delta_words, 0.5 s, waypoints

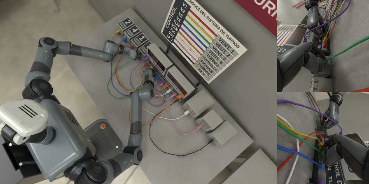R 102 1119 487, 54 70 47, -39 -28 88, 0, tips 14 35 122, 25 58 123, 6 45 63, -14 43 56. L 2 1118 622, 56 73 40, -77 28 58, 0, tips 13 -35 122, 25 -58 124, 6 -45 63, -14 -43 56. Base. Camera 1982, 0 95 30, 100 0 0

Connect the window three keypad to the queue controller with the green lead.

R right 5 up 3 tipright 1t505521492i499482492m500500500r500500500 L right 2 up 4 away 3 tipaway 1t505479492i498519491m500500500r500501500 B500500500
